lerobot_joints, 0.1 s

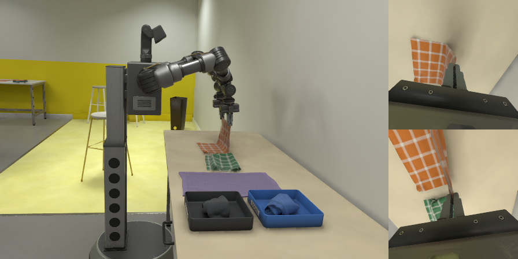R joints 112 -7 -124 82 -56 20 -89, 560 9 1007, 11 0 -99, 99 0 11, 4. L joints 111 25 -122 101 -63 8 74, 560 217 1007, 11 0 -99, 99 0 11, 3. Torso joints 781. Base. Camera 56 -1819 1385, 15 96 -22, 99 -14 5
{"right_j1.pos": 111.6, "right_j2.pos": -7.4, "right_j3.pos": -123.9, "right_j4.pos": 82.3, "right_j5.pos": -55.9, "right_j6.pos": 19.7, "right_j7.pos": -88.7, "right_grip.pos": 4, "left_j1.pos": 111.0, "left_j2.pos": 25.5, "left_j3.pos": -121.5, "left_j4.pos": 100.9, "left_j5.pos": -63.1, "left_j6.pos": 8.4, "left_j7.pos": 73.5, "left_grip.pos": 3, "t1.pos": 781.3, "forward.pos": 0.0, "left.pos": 0.0, "turn_left.pos": 0.0}

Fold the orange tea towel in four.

{"right_j1.pos": 111.0, "right_j2.pos": -5.8, "right_j3.pos": -122.9, "right_j4.pos": 89.4, "right_j5.pos": -54.9, "right_j6.pos": 12.4, "right_j7.pos": -84.5, "right_grip.pos": 0, "left_j1.pos": 109.8, "left_j2.pos": 27.2, "left_j3.pos": -121.3, "left_j4.pos": 107.4, "left_j5.pos": -62.1, "left_j6.pos": 1.9, "left_j7.pos": 77.7, "left_grip.pos": 0, "t1.pos": 781.2, "forward.pos": -0.1, "left.pos": 0.0, "turn_left.pos": 0.0}
